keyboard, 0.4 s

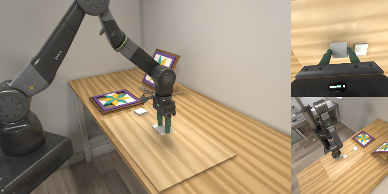R 59 504 830, 0 100 -1, -43 1 90, 53. Base. Camera 584, -1 40 92, 100 4 0

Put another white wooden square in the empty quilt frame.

> a67 w80 q1 x10
